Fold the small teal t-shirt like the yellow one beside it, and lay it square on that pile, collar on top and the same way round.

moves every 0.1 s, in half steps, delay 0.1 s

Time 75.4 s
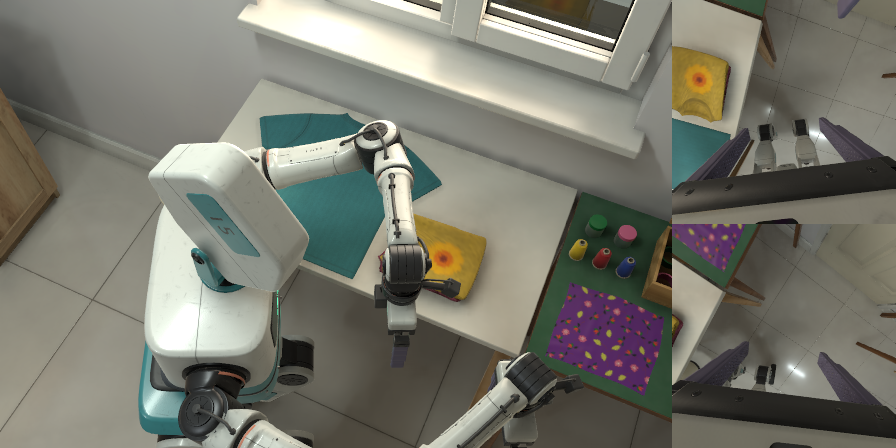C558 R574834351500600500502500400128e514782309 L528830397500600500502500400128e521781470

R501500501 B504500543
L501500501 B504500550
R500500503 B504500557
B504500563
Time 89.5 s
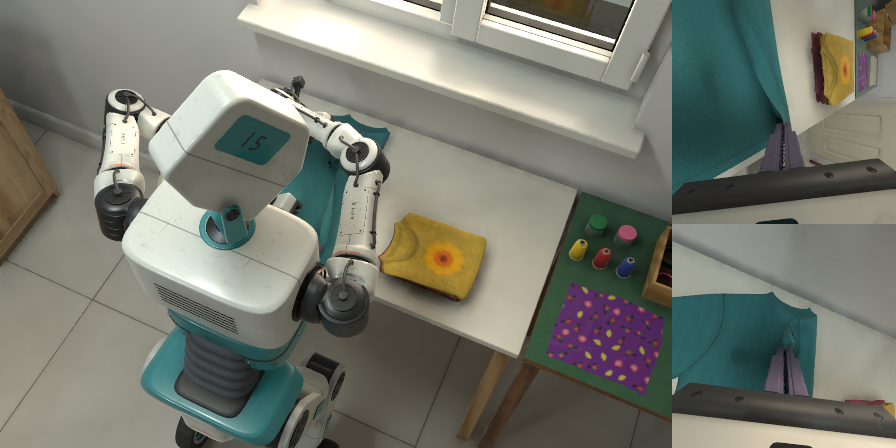C558 R501875543552583522583459462003e514799473 L488879468563572471565430469004e381818524

R496524501503498495500 L500508500496500493500
R499514501
L500502500
hold
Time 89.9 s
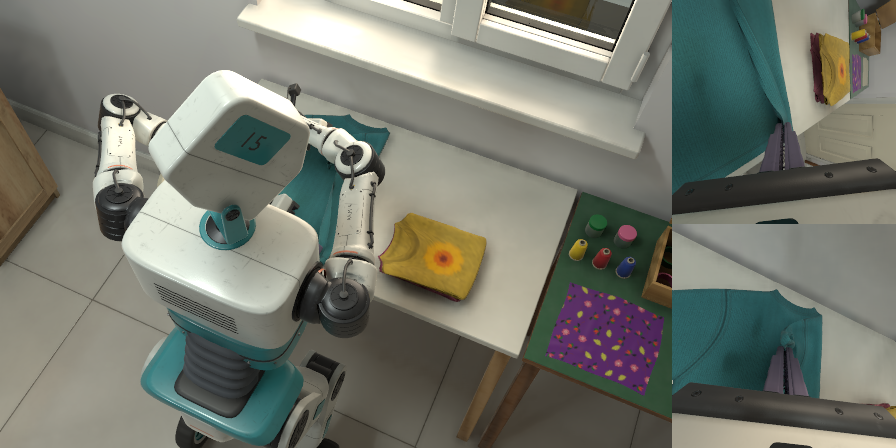C558 R501879543554581524582457462003e512802474 L488880468566568469562427471004e378820522

hold
R503492497499500499500e496488501
R506484497497500497500 L501500499499500499500
R509478498
R512478495497502497500
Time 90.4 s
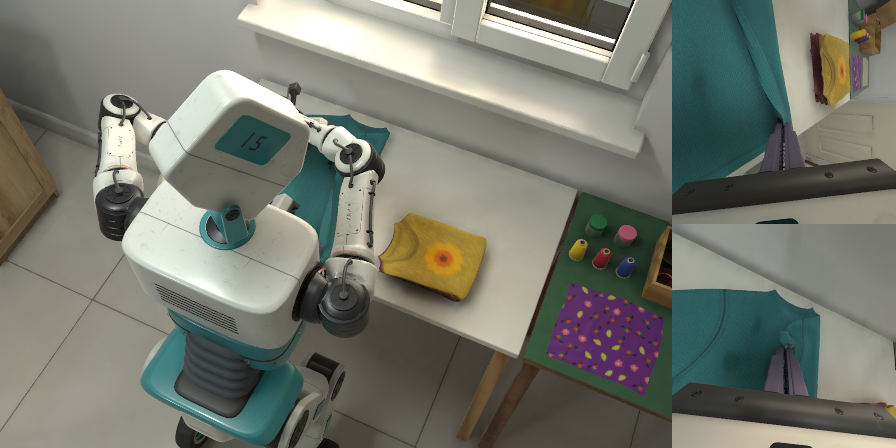C558 R501877543555581523581456462003e512800474 L488880468566568469562427471004e378820522

R515482492497502497500
R517488492497502497500 L501500499
R517498492495502497500
R512508495 L503500500
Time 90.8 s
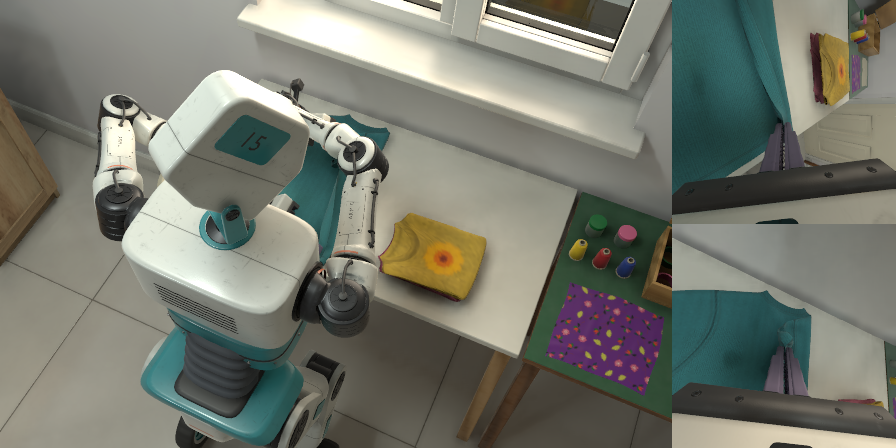C558 R504874542556580521580453462003e514798473 L489880468567568469562427471004e378820522

R507516496497500497500
R504520499499500496500 L501500499
R500522500497500497500 L501500499
R497520500
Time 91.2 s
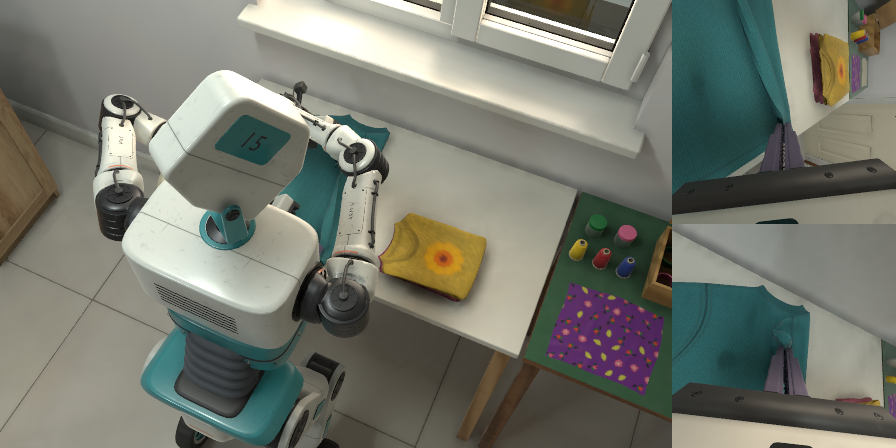C558 R506877541558579518579451463003e513800473 L489880468566568469562427471004e378821522

R500512500
R500504500
hold
hold
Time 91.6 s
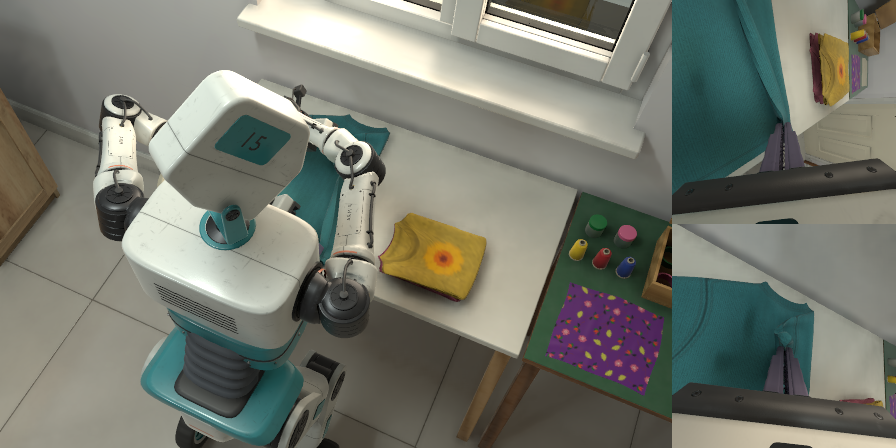C558 R506879541558579518579450464003e512802474 L489880468566568469562427471004e378821522

R493498504503500500500 L499498501
R485496508504498502500 L497496503
R481496509505498503500 L496496501
R483498508507498505515 L496496501500500500512
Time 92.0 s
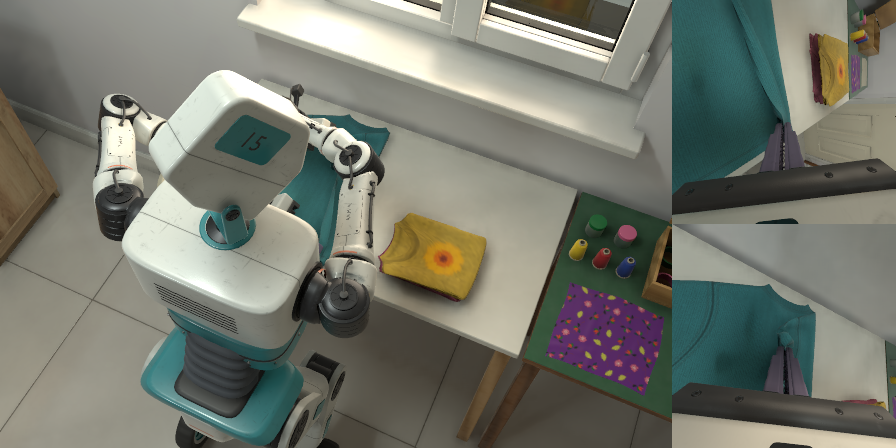C558 R504879542558579520579452463003e511802474 L489879468567568469562427471004e378820522

R490498507
R497498503501500501500
hold
R500500500501500501510 L500500500500500500509
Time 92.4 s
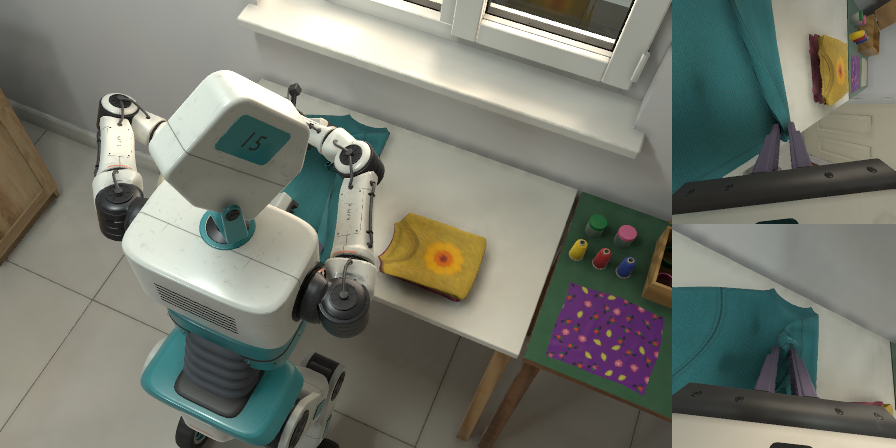C558 R502878543556580522580454462018e511802474 L488879468566568469562427471016e377820522

R499500501 L497498500
R494498503501500504506 L493496504500500500504
R487496506501500504500 L488494505500500503500
R481496509501500504504 L484496506501500504504
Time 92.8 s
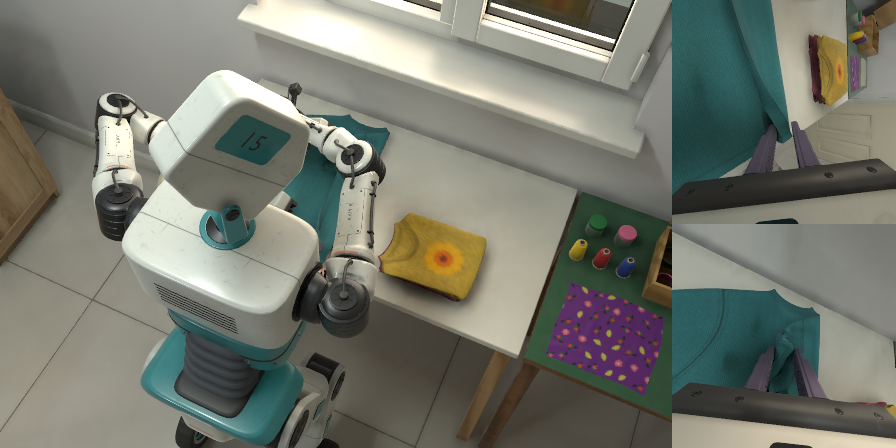C558 R501878543554581523581456462034e512802474 L487878469566568469562427471028e376819522

R475494511502500509500 L480494510504500507500
R472490514504502513500 L474492513505500512506
R472484514502502517500e494488500 L468488515508500517500e501458504
R471478513500502518500 L464484516510500520500e505452506
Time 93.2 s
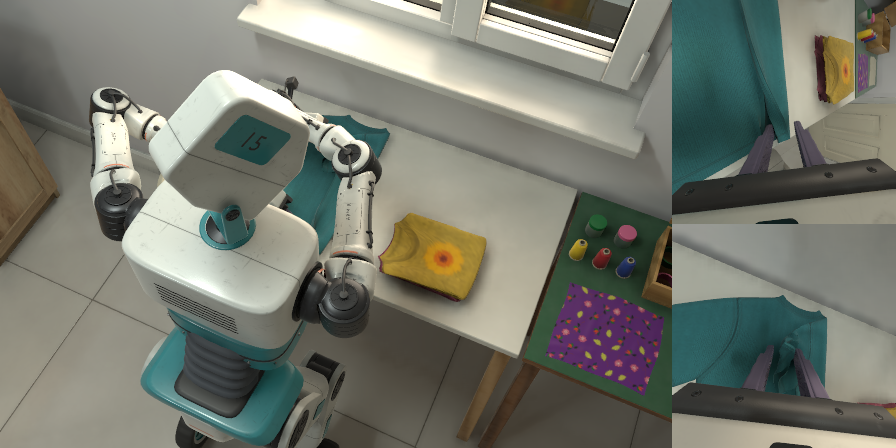C558 R496876546548584524584463460038e510802474 L482876471561573471567432469038e374815522

R475468509499502523500 L462472521513500526500e511440509
R481458506499504525500 L459458523514500531500
R490446501498504528500 L455448524517500533500
R495442494497502527500 L450442528515502535500
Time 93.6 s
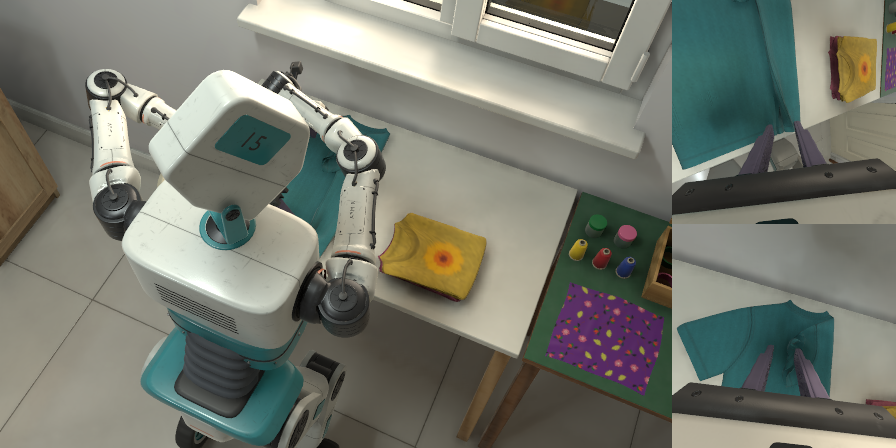C558 R491868547533592522588478459038e512798473 L473869476545587479579450464038e376802524

R501442489497502524500 L446438532515502535500
R503448489496502522500 L449440533515500532500
R503466492 L468462521510500520500
R502488496498500504500
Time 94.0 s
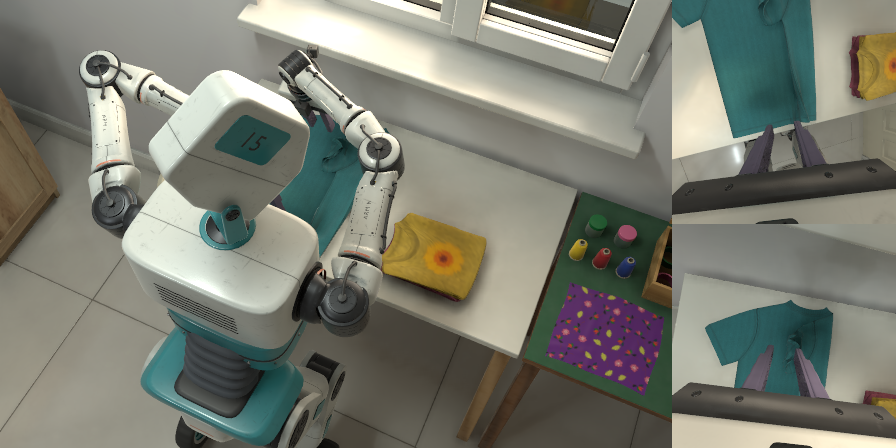C558 R491856545517597520590493458038e522792471 L462856482524597490588474459038e379787523

L499500501
hold
R500502500
hold
R507502499500500500497 L510502493500500503497
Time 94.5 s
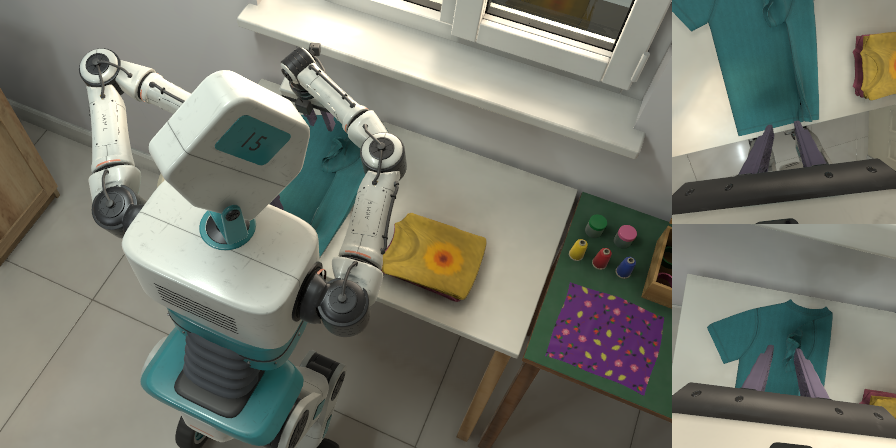C558 R491856545516597519590493458038e523792471 L462856483522597490588475459038e379786522

R520504495499500501500 L528506483501500504500
R534508493498500504500e532498490 L547512474503500506500e579482504
R543512491 L557516468503500506500
R546514491500500506488 L562520464504500507500
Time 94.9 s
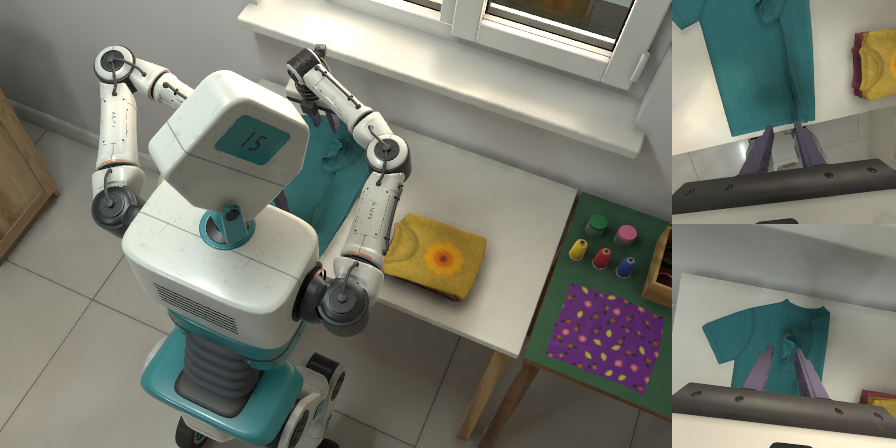C558 R495857544515597518590494458037e527792470 L467857479519598491589479459038e390783523

R544522490498500507500 L560526462505500509490
R541526492498500507494 L553532466505500509484
R534532493497500505500 L545536473505500509500
R527538494497500505494 L537538478505500509493
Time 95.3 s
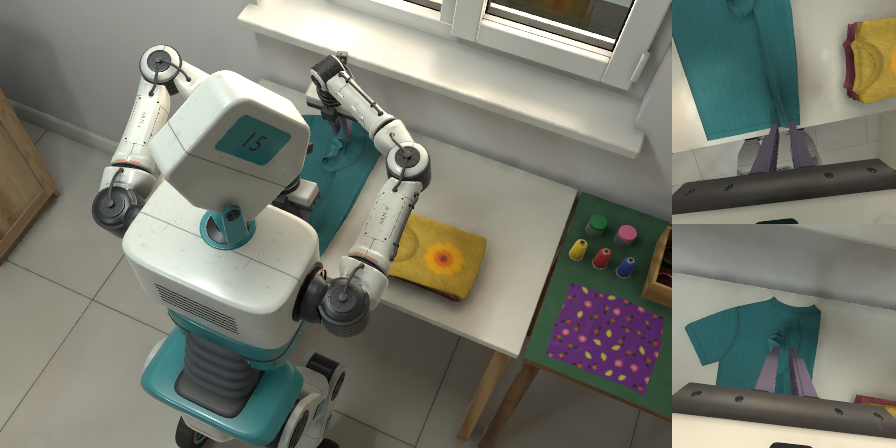C558 R504861542511598518591498458019e536794466 L480863472512599494590487458019e413782521

R520542495498500507500 L528540483507500510500
R513544496500500506496 L519542488507500510496
R509546498500500506500 L512542492504500510500
R504544499498500507500e506520500 L506540497504500507500e533510483
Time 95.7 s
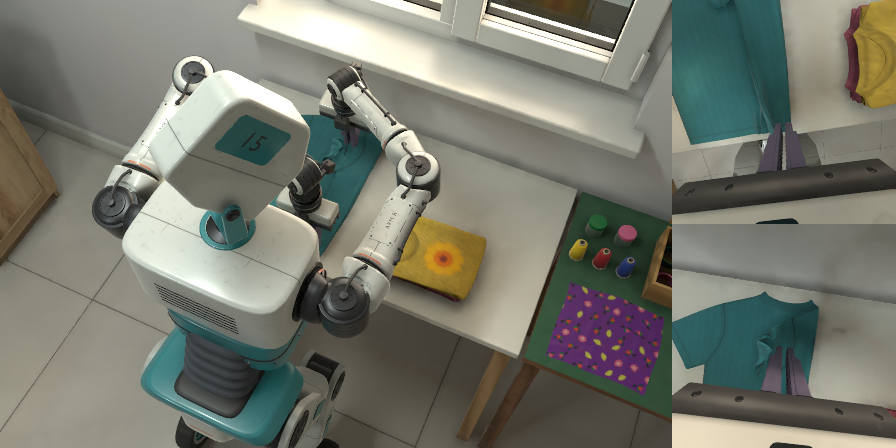C558 R509870541506598516591501458008e541800465 L486872468503600499591496458006e429786516

R503542500 L504536499504500507500e529508485
R500536500500500503492 L501532499504500507494e525514489
R500530500500500503500 L499526499503500506500
R503520500500500503514 L500516500503500503512
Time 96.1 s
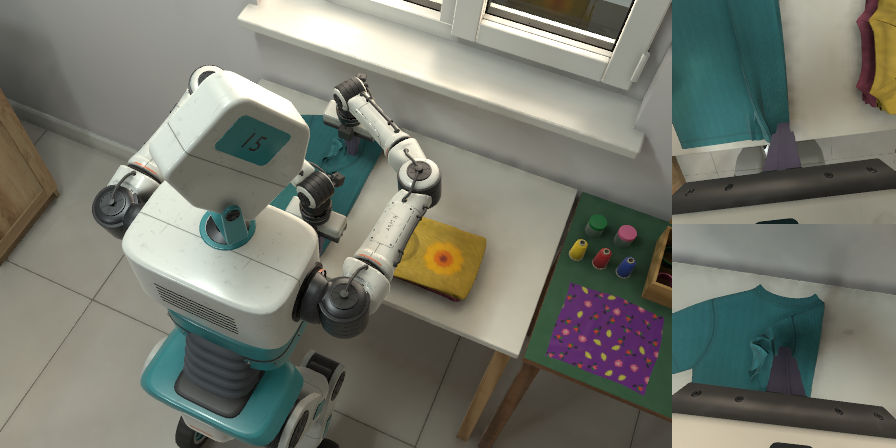C558 R510879541503599515591504458000e542804464 L487880467497600501591503458000e436789513

R500508500
hold
hold
hold
